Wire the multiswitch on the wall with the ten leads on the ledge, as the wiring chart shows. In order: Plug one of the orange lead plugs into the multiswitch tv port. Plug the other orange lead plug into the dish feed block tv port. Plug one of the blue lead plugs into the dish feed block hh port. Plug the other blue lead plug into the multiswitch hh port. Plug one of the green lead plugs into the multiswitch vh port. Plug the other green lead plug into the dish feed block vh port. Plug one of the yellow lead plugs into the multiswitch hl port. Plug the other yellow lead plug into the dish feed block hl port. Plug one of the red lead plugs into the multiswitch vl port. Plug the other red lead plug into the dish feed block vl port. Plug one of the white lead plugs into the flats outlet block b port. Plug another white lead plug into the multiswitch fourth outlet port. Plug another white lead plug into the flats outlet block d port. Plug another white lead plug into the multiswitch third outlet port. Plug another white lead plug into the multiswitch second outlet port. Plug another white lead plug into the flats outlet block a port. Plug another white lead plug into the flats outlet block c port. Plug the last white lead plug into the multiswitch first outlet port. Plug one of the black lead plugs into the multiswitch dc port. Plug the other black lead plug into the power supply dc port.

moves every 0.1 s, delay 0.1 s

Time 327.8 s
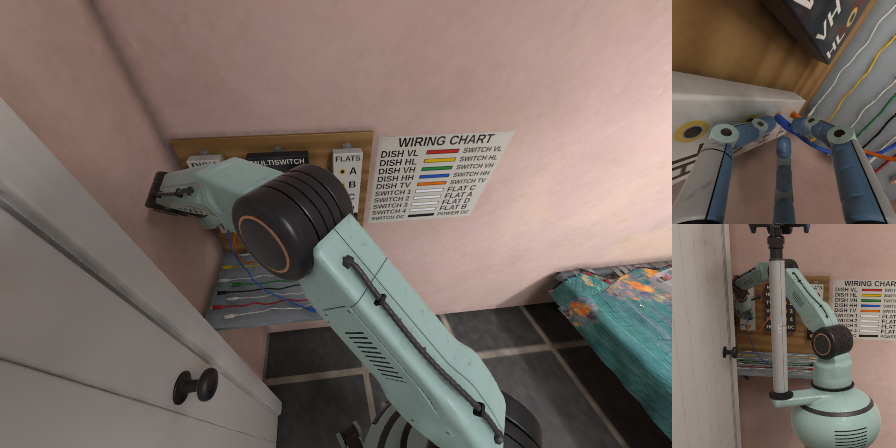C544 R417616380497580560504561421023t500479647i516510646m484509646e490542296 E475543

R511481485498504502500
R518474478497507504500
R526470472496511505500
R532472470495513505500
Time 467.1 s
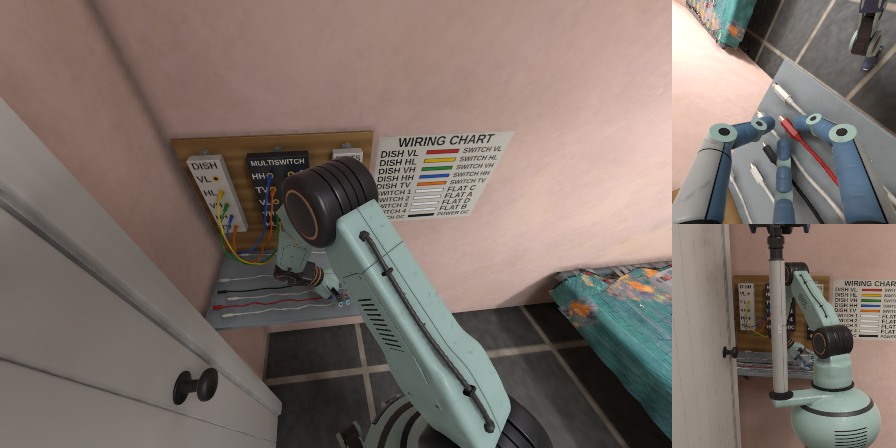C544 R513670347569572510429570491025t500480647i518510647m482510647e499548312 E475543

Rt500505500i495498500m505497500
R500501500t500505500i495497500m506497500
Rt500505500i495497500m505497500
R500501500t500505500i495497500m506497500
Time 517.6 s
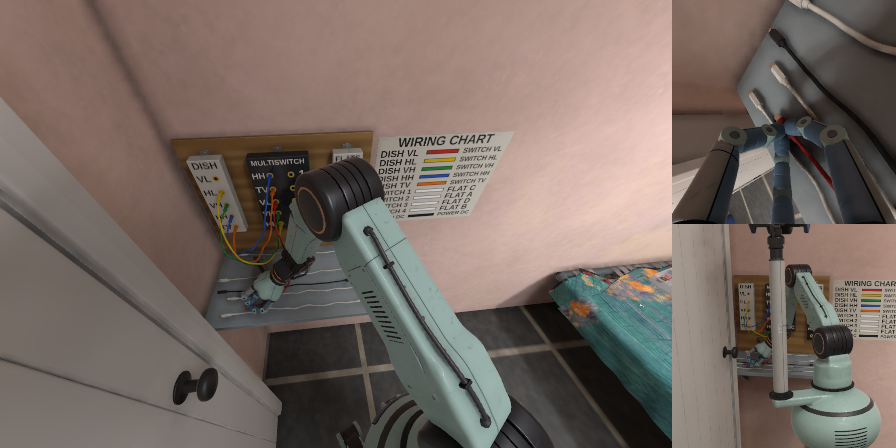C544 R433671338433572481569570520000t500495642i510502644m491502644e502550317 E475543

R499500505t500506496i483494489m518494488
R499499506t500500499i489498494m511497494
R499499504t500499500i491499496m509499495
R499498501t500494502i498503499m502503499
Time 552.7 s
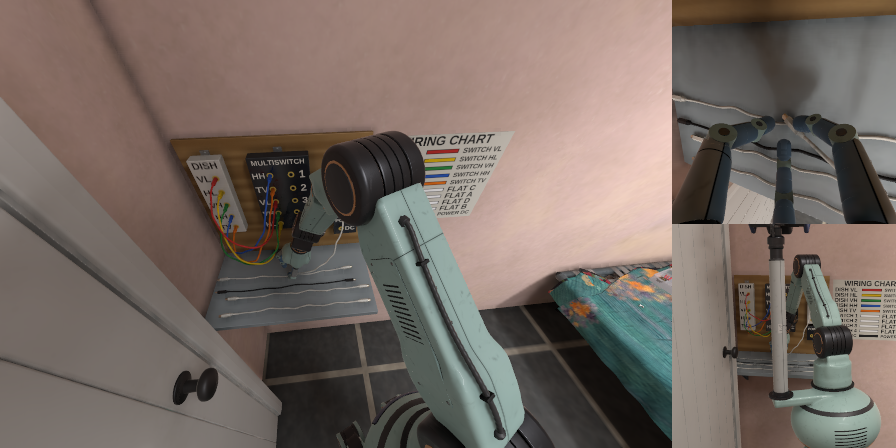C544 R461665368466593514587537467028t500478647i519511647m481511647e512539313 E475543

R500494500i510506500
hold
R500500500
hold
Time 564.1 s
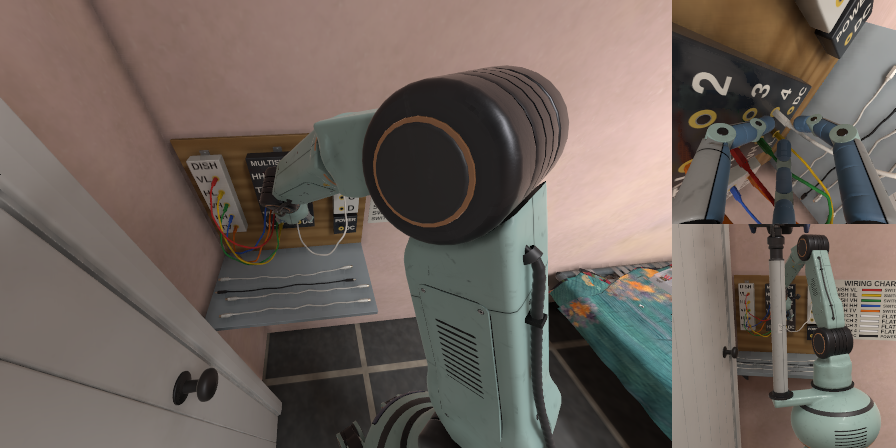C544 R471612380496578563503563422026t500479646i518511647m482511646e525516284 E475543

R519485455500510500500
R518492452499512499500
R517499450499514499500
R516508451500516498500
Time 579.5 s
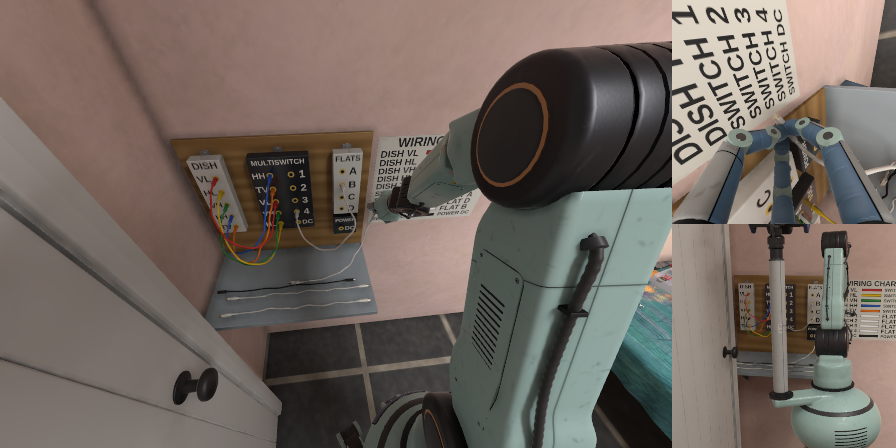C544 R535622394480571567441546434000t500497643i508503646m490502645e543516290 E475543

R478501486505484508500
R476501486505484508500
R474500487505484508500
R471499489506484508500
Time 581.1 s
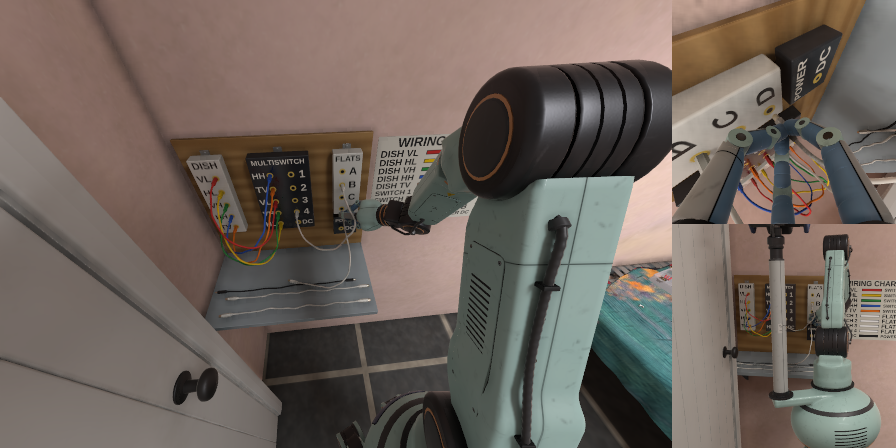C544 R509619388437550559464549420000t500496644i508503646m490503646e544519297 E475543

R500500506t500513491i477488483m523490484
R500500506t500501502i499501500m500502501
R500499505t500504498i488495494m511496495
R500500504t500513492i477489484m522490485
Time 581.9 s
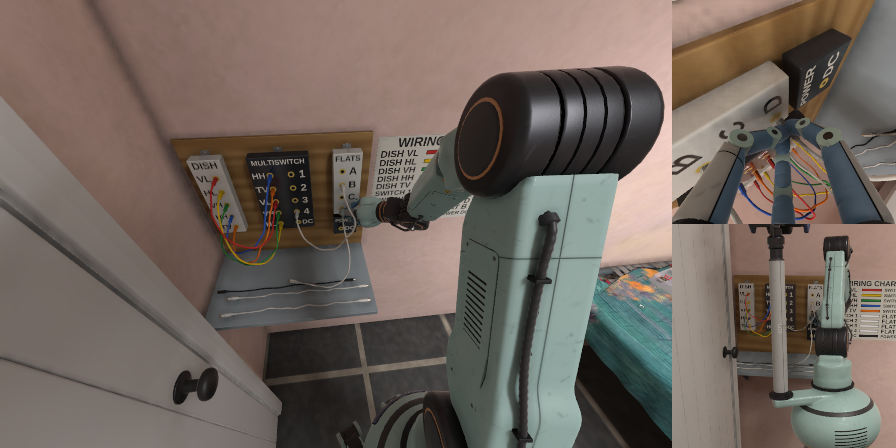C544 R509619391436550559464548420000t500499643i509503647m491503646e544520300 E475543

hold
R500500500
hold
hold
hold
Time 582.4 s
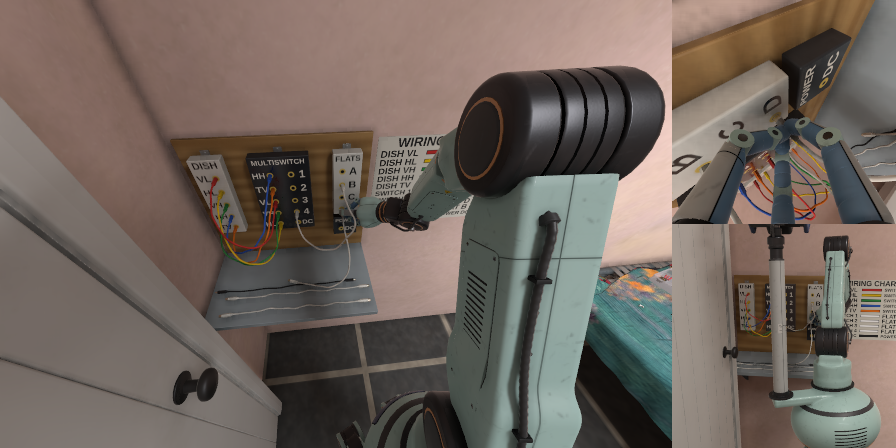C544 R509619391436550559464548420000t500499643i509503647m491503646e544520299 E475543

hold
Rt500518487i467483471m532484473
Rt500514490i472486478m527487479
hold
R501500498
R500500496
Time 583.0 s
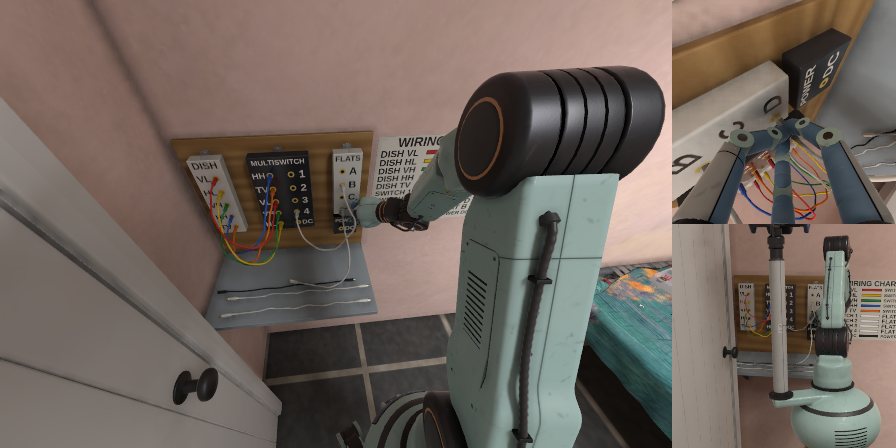C544 R509619391436550559464548420000t500499643i509503647m491503646e544520299 E475543

R499500497501499500500
R498500499
R499501502500500500500
R499500504
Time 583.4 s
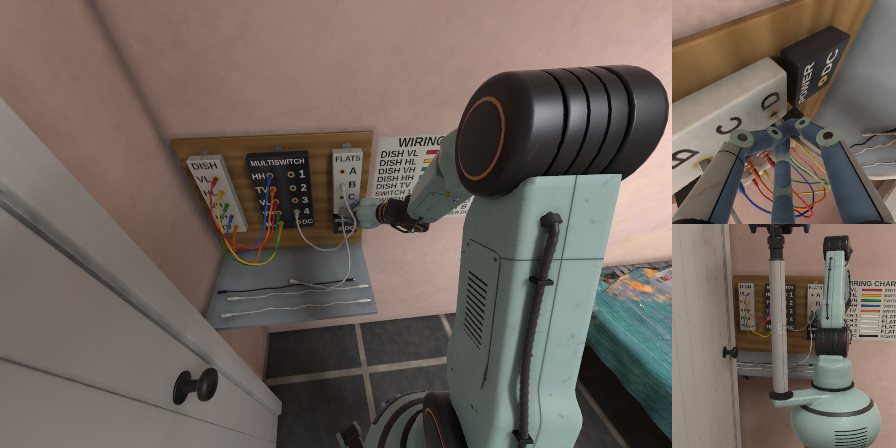C544 R509620390436549559464549420000t500499643i509503647m491503646e544520299 E475543

R499500505
R499500504t500516488i470484474m529485476
Rt500519486i467482470m532484472
Rt500521483i464480465m535482467
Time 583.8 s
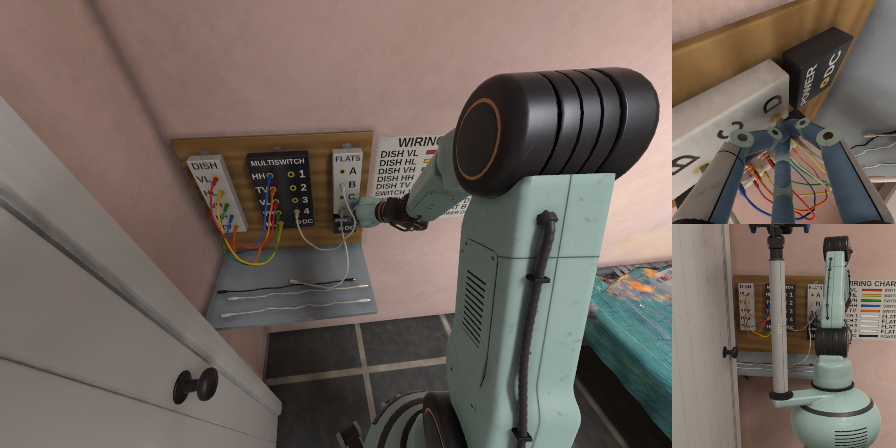C544 R509620391436549559464549420000t500499643i509504647m491503646e544521300 E475543

hold
Rt500521483
hold
R500500499
R500500497
R499500496t500518487i467482470m532484472
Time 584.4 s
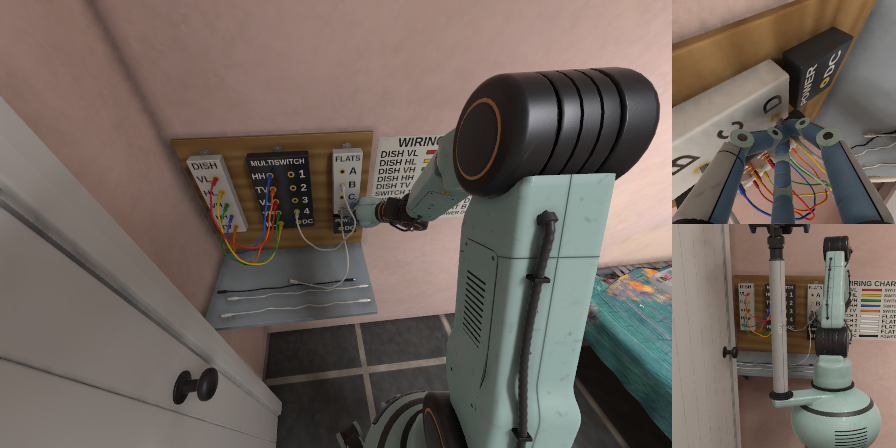C544 R509620391436549559464549420000t500500642i509504647m491503646e544520299 E475543

R497500497t500513491i472485478m527487479
R497500500
R499500503
R500500505
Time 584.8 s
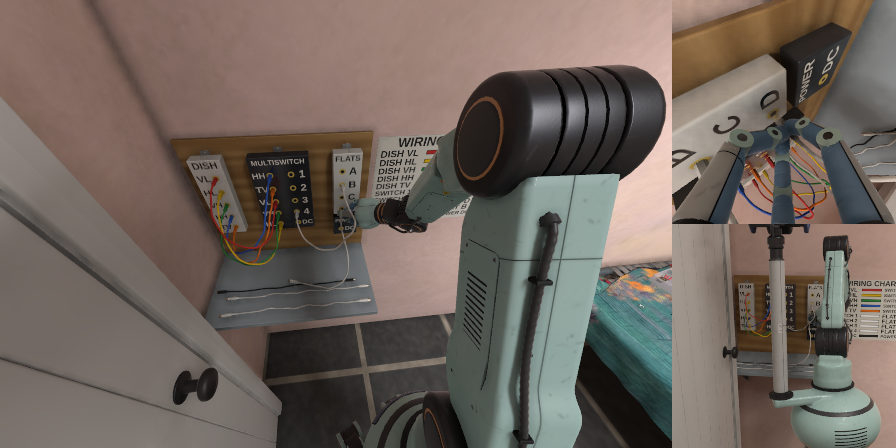C544 R508619390436549559464549420000t500499643i509503647m491503646e544520299 E475543

R500500505t500515490i471485477m528486478
Rt500517488i468483473m531484474
Rt500520485i466481468m533482470
Rt500521483i464480465m535482466
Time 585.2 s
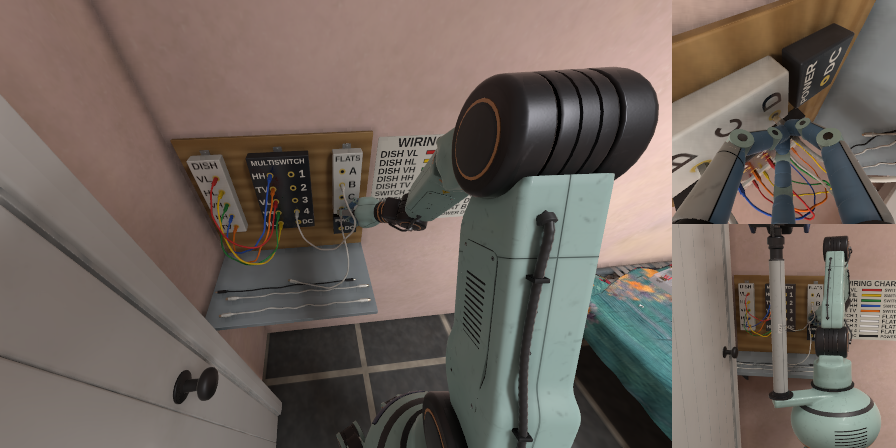C544 R508620391436549559464549420000t500500642i508504647m491504646e544520300 E475543

hold
Rm535482467
Rt500520484
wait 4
R499500500
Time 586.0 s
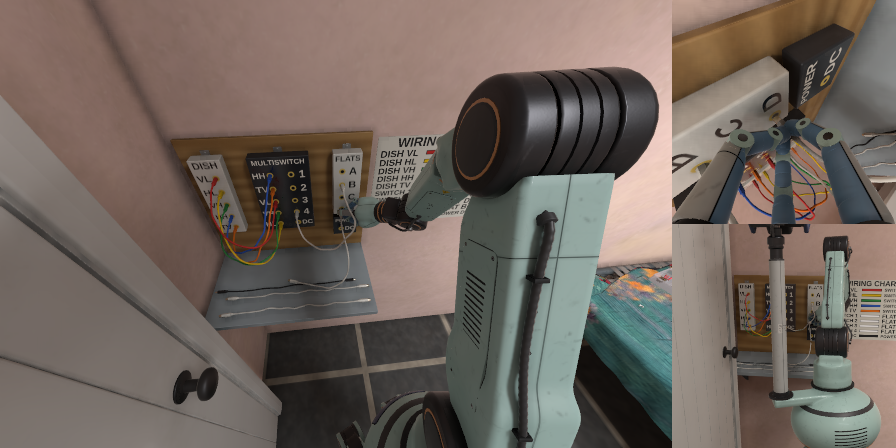C544 R508620391436549559464549420000t500500642i508504646m491504646e544520300 E475543

R500500497
R502501497
R503501498
R502500501m535482467
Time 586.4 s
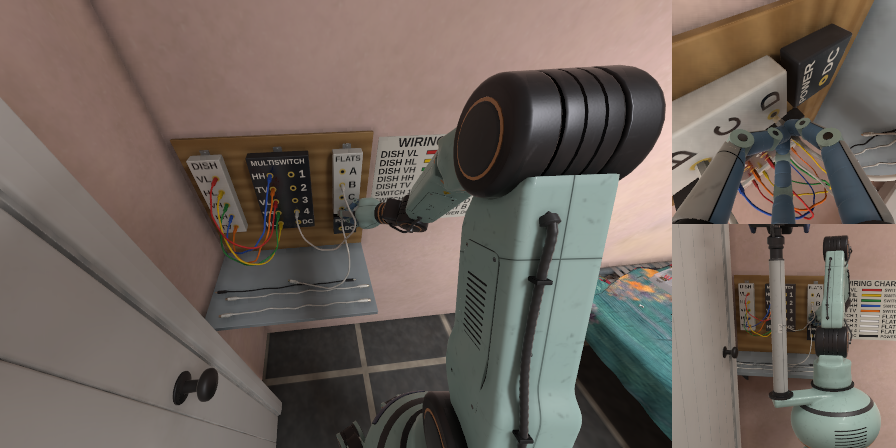C544 R509620390436549559464549420000t500500642i508504646m491503646e544520299 E475543

R501500503
R500500504
R500500504
hold
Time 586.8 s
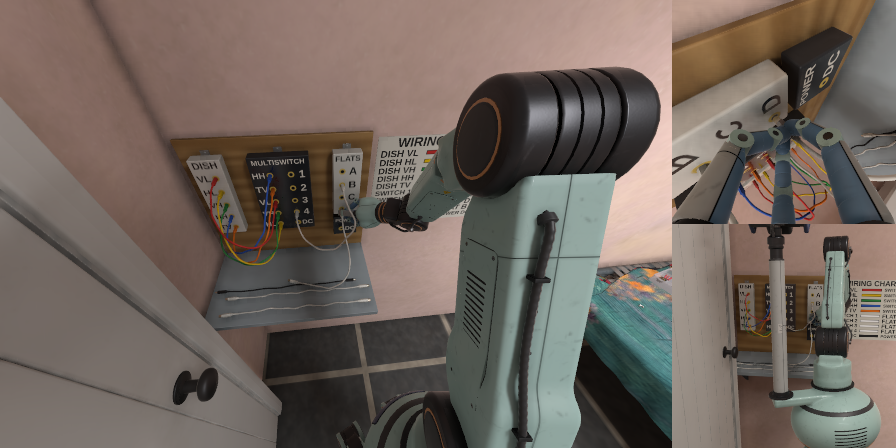C544 R509620391436549559464549420000t500500642i508504647m491503646e544521300 E475543

hold
R499500502
hold
R500500501
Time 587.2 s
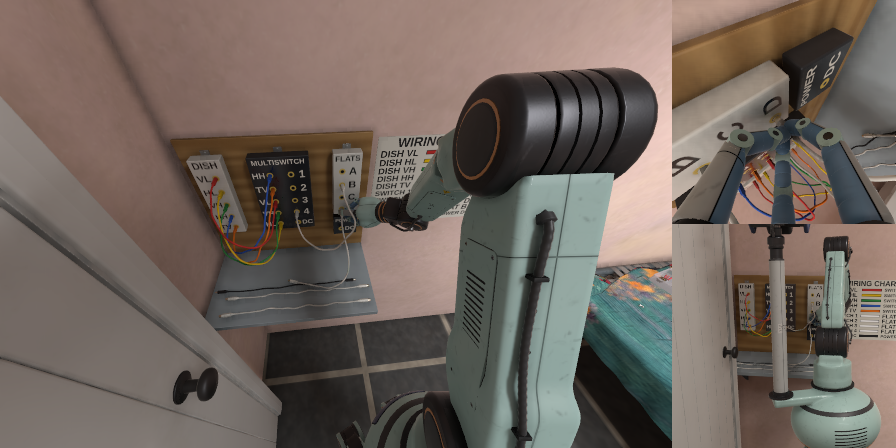C544 R509620392436549559464549420000t500500642i508504647m491503646e544521300 E475543

R500500497
R500500493
R500500494
R501500497
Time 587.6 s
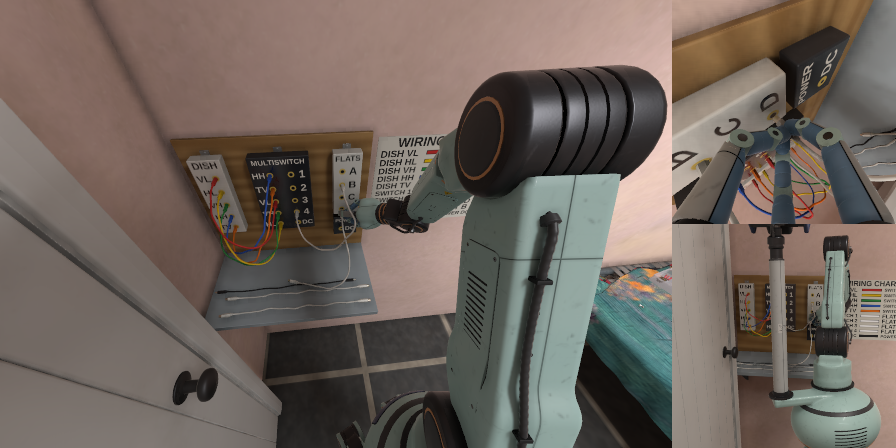C544 R509620389436549559464549420000t500500642i509504647m491503646e544520299 E475543

hold
hold
R499500502
R499500504
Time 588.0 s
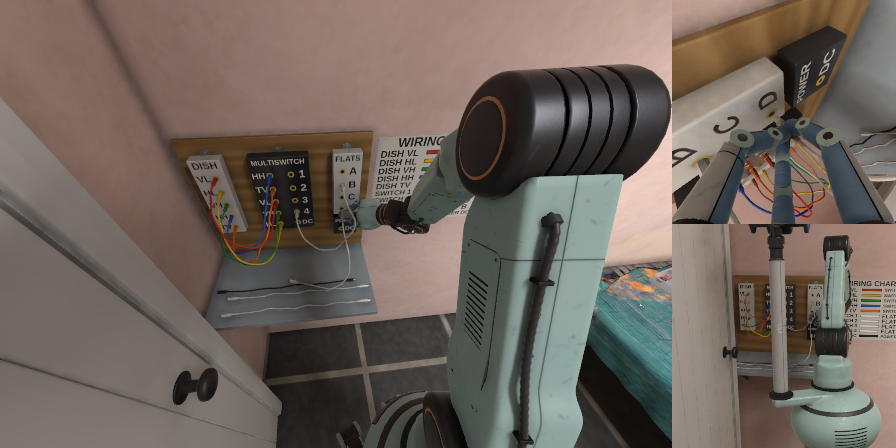C544 R509620390436549559464549420000t500500642i509504647m491503646e544520299 E475543

R500500505
R500500505
R499500505
R499500504
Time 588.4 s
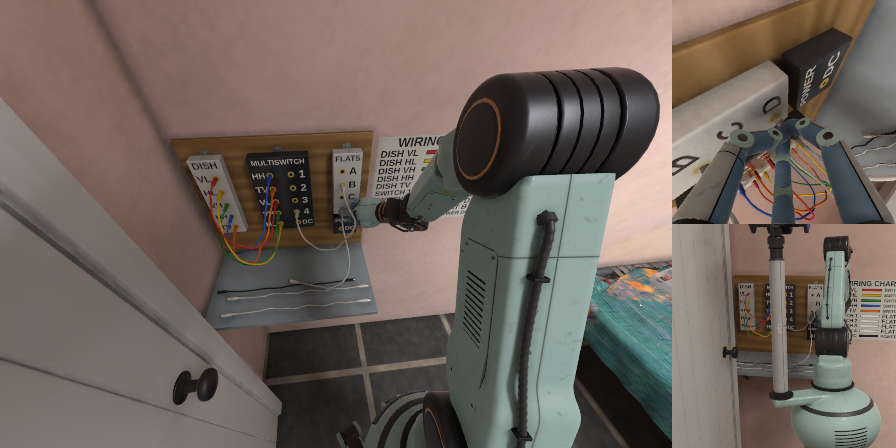C544 R509620392436549559464549420000t500500642i508504647m491503646e544521300 E475543

hold
R500500503
hold
hold
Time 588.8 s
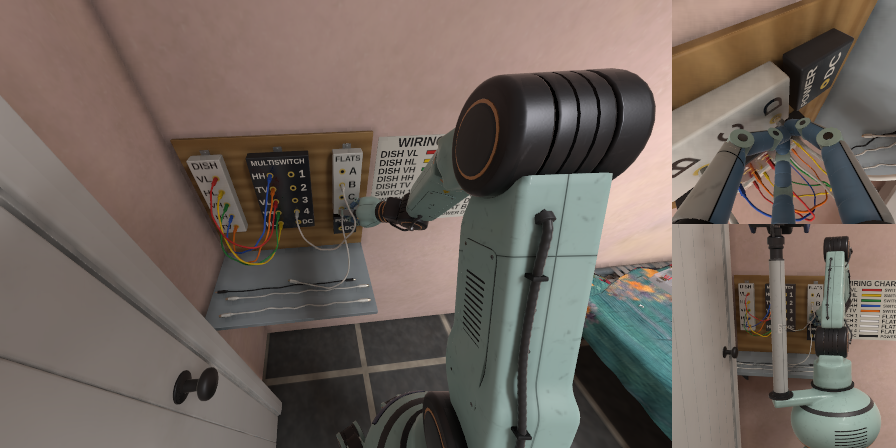C544 R509620392436549559464549420000t500500642i509504647m491504646e544521301 E475543

hold
R499499506501501500500
R500498509502502500500
R500498511502503501500
R499499512502503501500t500519485
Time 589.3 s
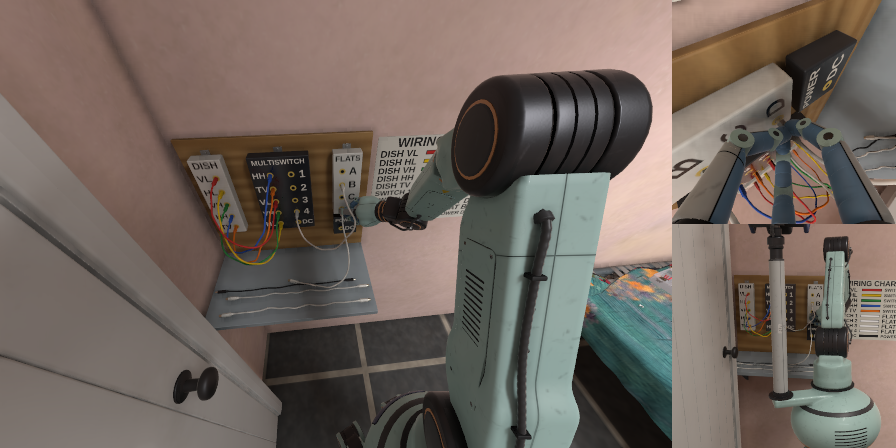C544 R509619394437548561463549422000t500501641i508505647m491504646e544521302 E475543

hold
hold
hold
R499500502
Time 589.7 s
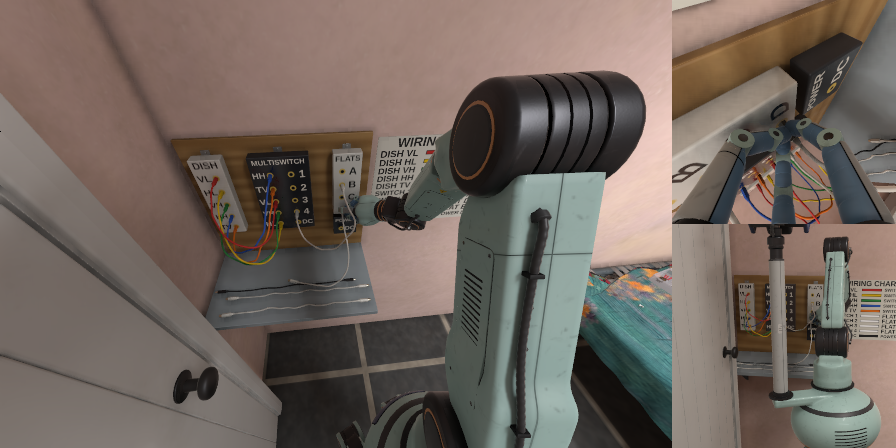C544 R509619395437548561462550422000t500501641i508505647m491504646e544521302 E475543

R500500498
R500500497
R500500498501500500500
hold
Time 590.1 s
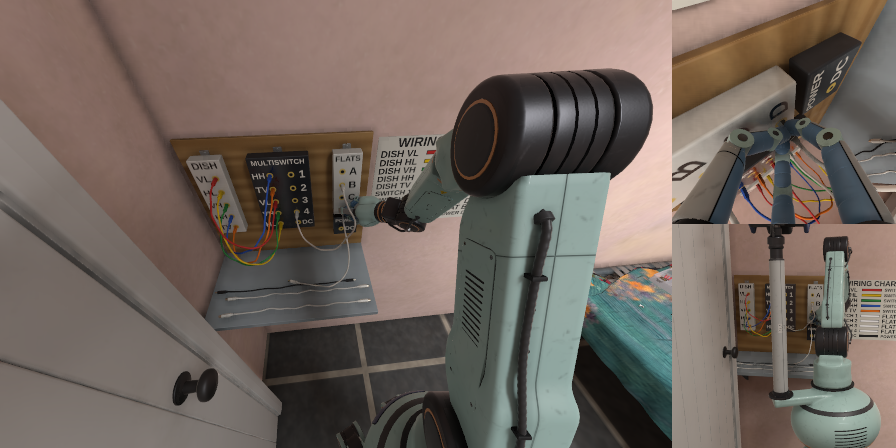C544 R509619393438547562461551423000t500500642i508504646m491503646e544521300 E475543

hold
Ri464481466m535482467
Rt500513491i472485476m528486477
Rt500498500i488494492m512496492
Rt500488504i502502499m499503499
Rt500487504i503504500m498504500
Rt500490504m498504501
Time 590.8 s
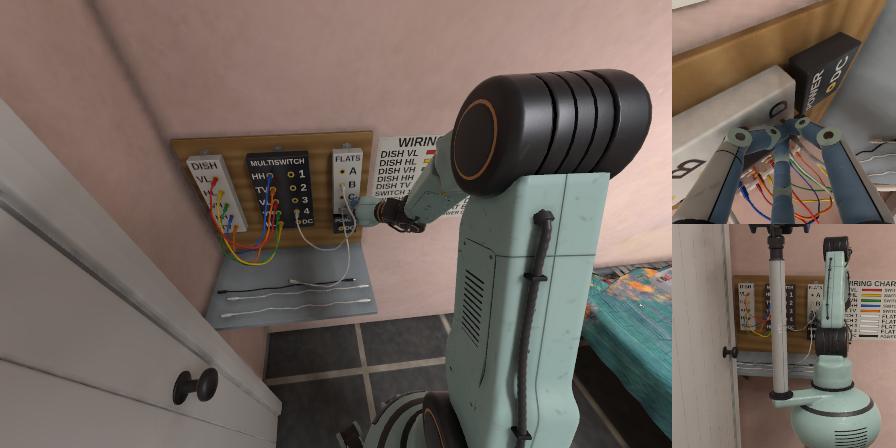C544 R509619393437547562461551423002t500495643i510503646m490503646e544521300 E475543

Rm499503501
Rm499503501
Rt500498501
hold
Rm500502501
R500500500t500495501i502501500m498503501
R500500498
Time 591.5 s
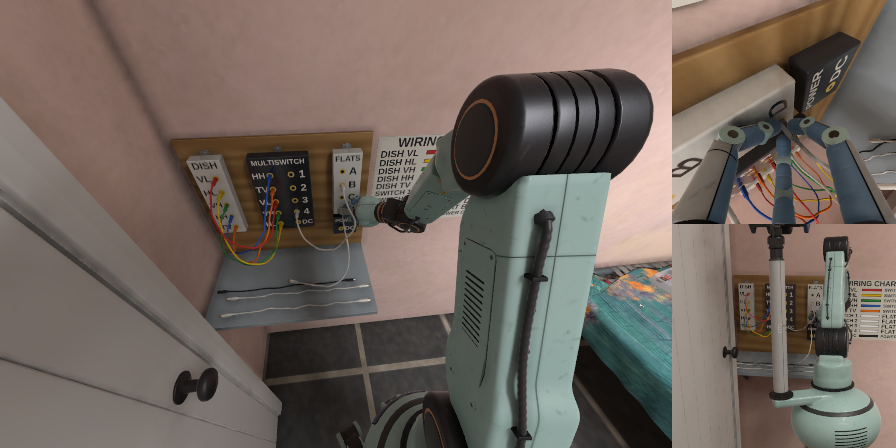C544 R509619393437547562461551423011t500488646i512507646m488507647e544521300 E475543

R501499497t500492501i503502500m496504500
R503497496t500493501m497502500
R506496495t500491500i505503500m496502499
R507496495t500495500
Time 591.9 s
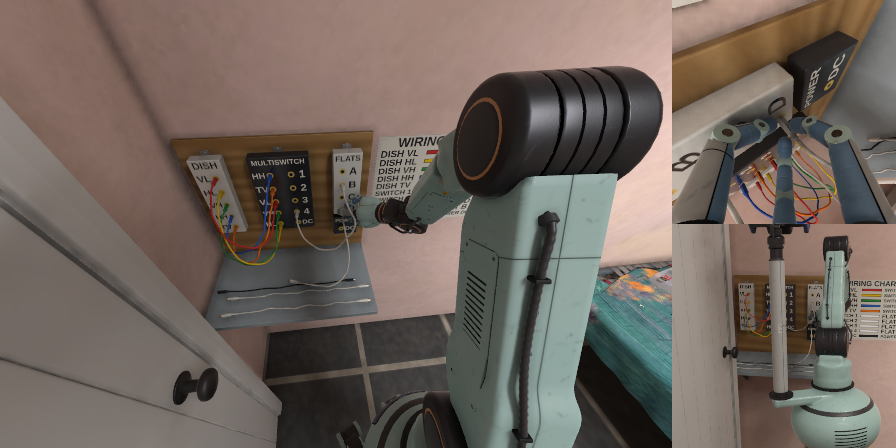C544 R510618391437547562461551423021t500480647i515508646m484510647e544520298 E475543

R510496495500499499500t500499499
R519498489501496498500t500502500m499500500
R529501481502494497500
R534507472503491496500
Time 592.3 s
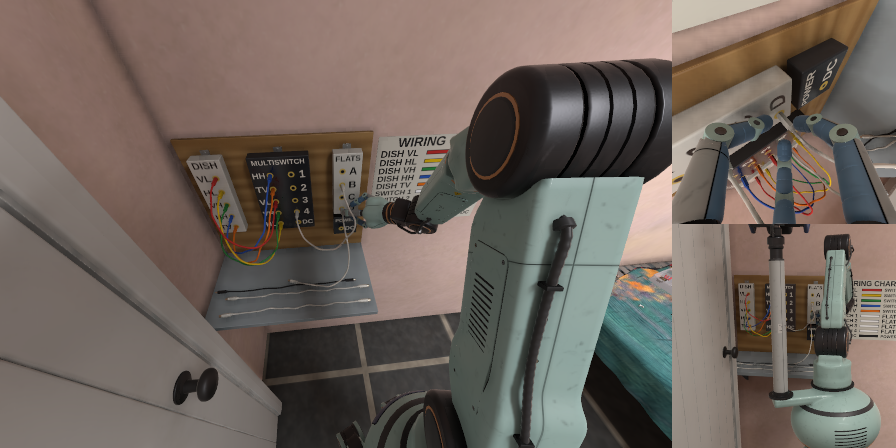C544 R517617387436547561465553422027t500478647i518510646m482511646e548518296 E475543

R532512464504488495500
R520515458504485495500
R507518454503483495500
R493520453503482494500
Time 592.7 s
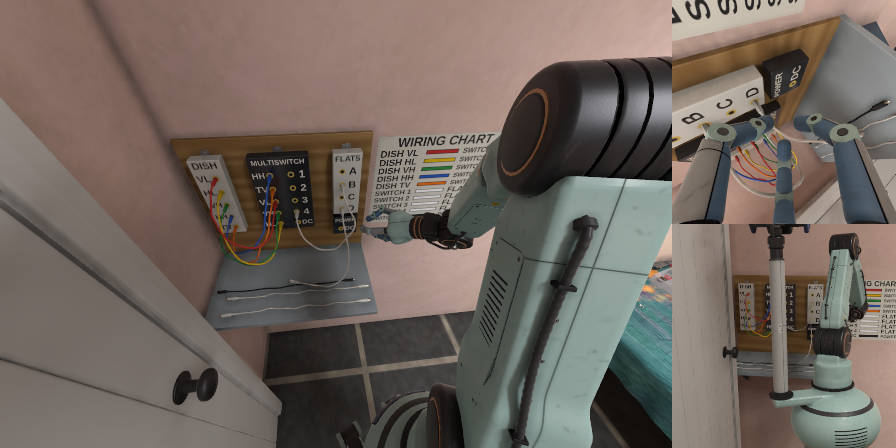C544 R528622370429549551484559421027t500478647i518511646m482511646e553518295 E475543

R482520456503482494500
R474522459504481495500
R468524463504481495500
R464526470503482495500
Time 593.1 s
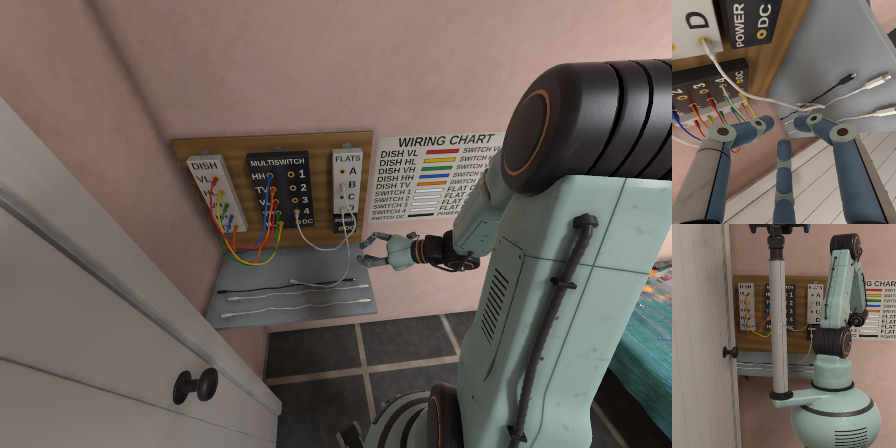C544 R519632351422553534510564424027t500478647i518511646m482511646e552519298 E475543

R461526475503483495500
R458527479504484495500
R457527481505486495500
R456527483506488494500
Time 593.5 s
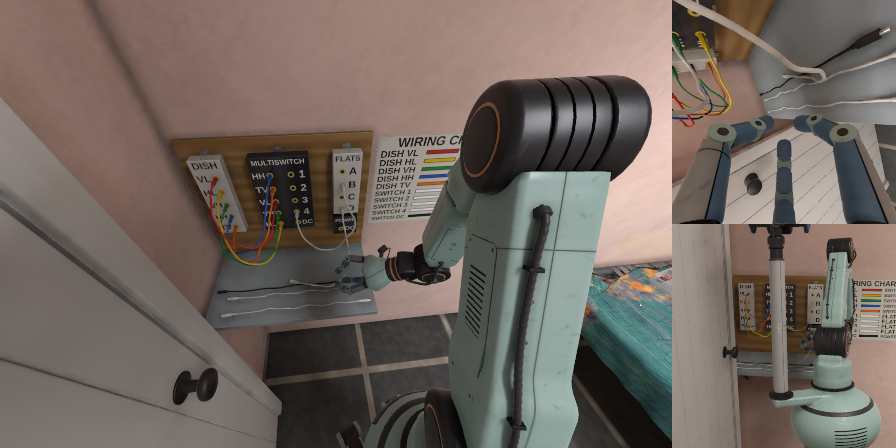C544 R501644340420557517533567433027t500478647i518511646m482511646e544525306 E475543

R455527486507489494500
R454527489509490494500
R457525496511492493500
R462521509512494493500
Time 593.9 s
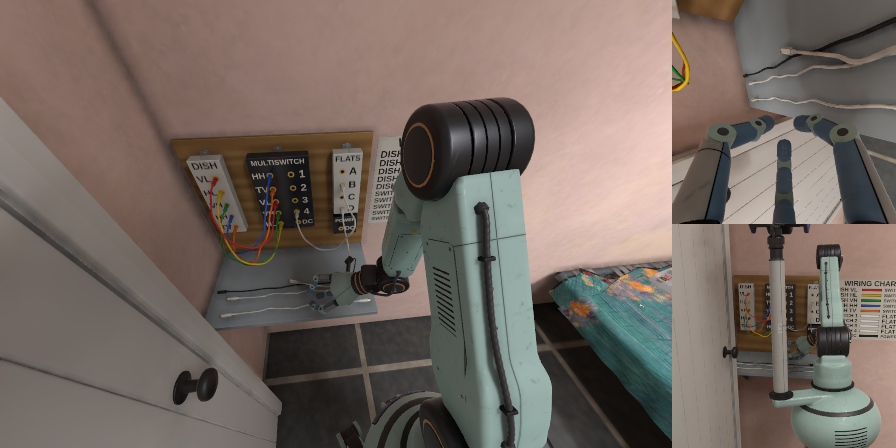C544 R481656334423563512550570448027t500478647i518511646m482511646e529531312 E475543

R468517524513496492500
R478512539513497492500
R487507548512498493500
R492505549511499494500
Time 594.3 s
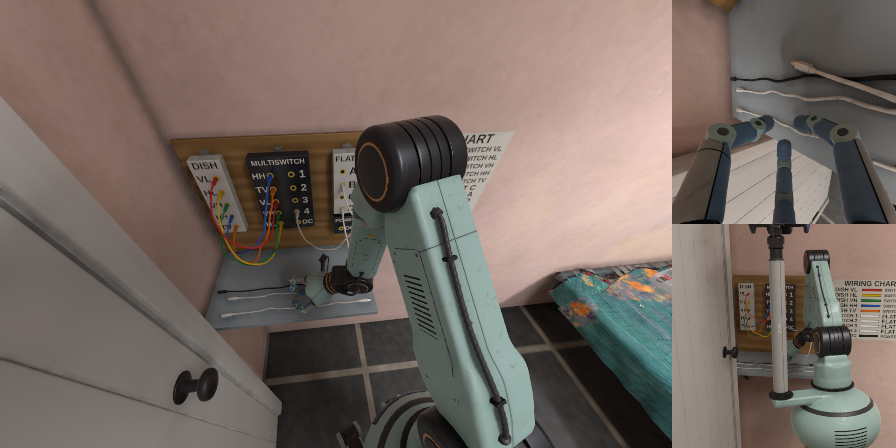C544 R469663347430569519561571466027t500478647i518511646m482511646e521536315 E475543

R495505541509500494500
R497505528506500496500
R499504515504500498500
hold
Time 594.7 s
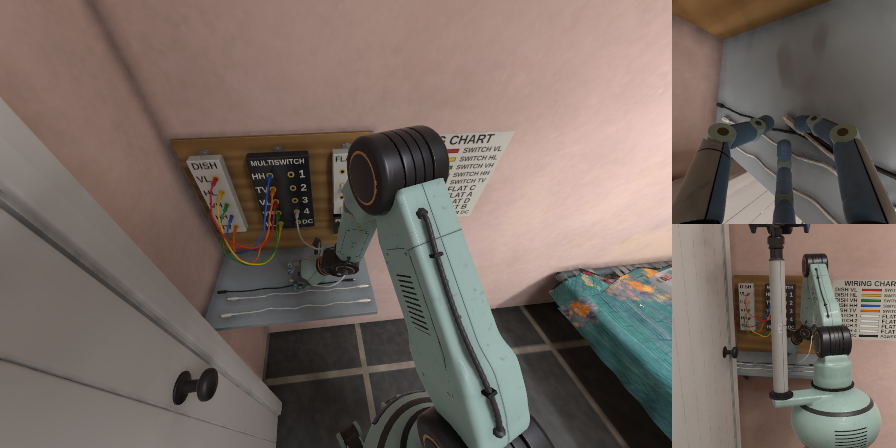C544 R467666361435572525567570474027t500478647i518511646m482511646e520539317 E475543

hold
R500500500500501500500
hold
hold
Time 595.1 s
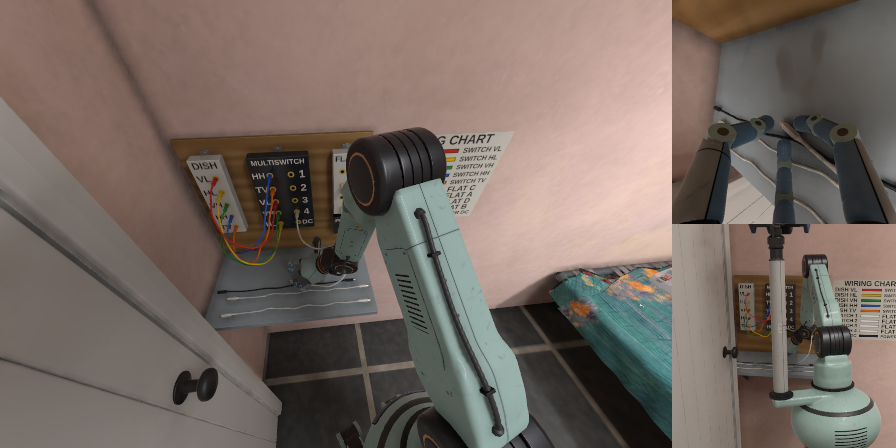C544 R467666362435572526567570474027t500478647i518511646m482511646e520539317 E475543

R500500500500499500500t500501500
R499499499500498500500t500506498i494497498m506496498
R498502498499494500500t500505500i496498500m503498500
R497506496499491500500t500509496i489493495m511493495
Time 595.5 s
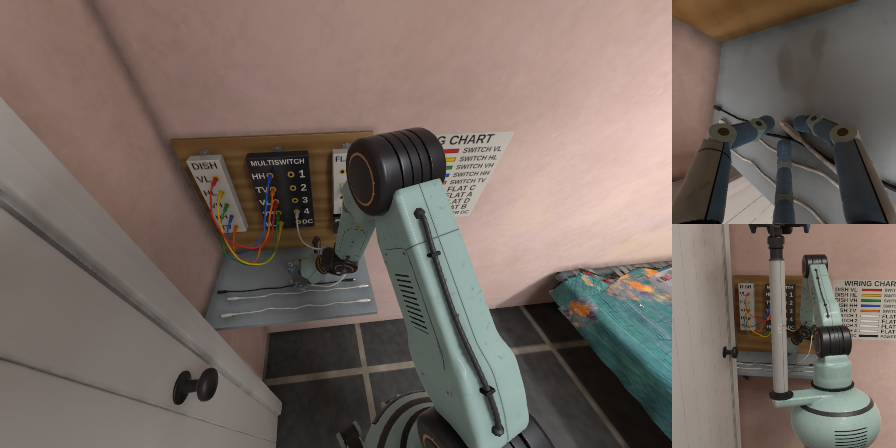C544 R467666362435572524568570476021t500481646i516509646m484509646e520540318 E475543

R497508497499492500500t500500501i499500501m500500501
R498507498500495500500t500507497i491495496m509495496
R499506498t500497502i503502502m497502502
R499504499500499500500t500504498i495497497m506497497
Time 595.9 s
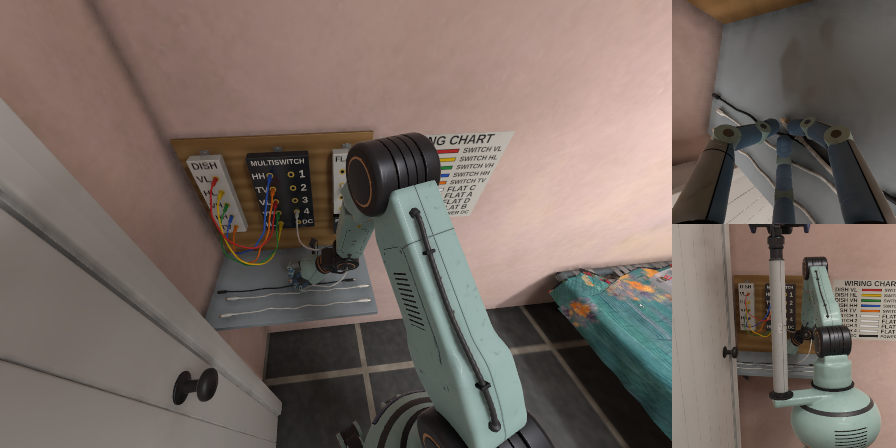C544 R466669360433572517570569482008t500487645i510506644m490506644e519543320 E475543

R500503500t500498502i503502503m497502503
R500502501t500504498i496497498m504497498
Rt500501502i501501503m499500503
R500501500t500506497i493496496m507495496
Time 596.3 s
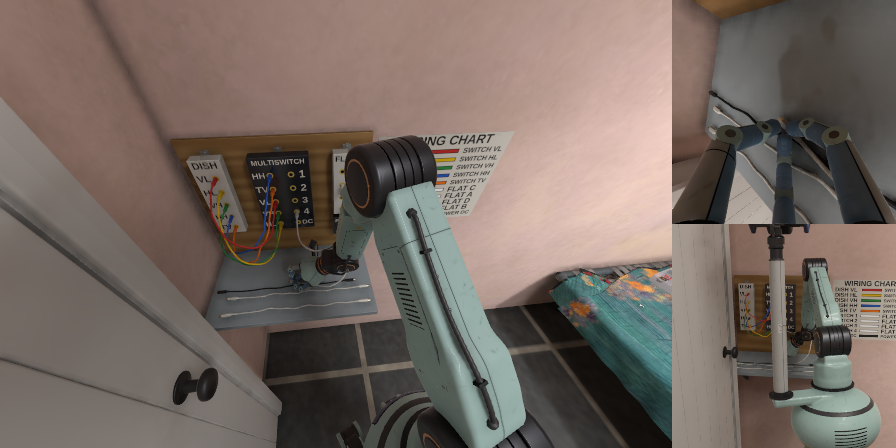C544 R465670361433572517570570483006t500488645i509505644m491505644e519543321 E475543

Rt500515492i482490487m518490487
Rt500502499i497498498m503498498
Rt500502500i496498499m504499499
Rt500498502i502501502m499501502
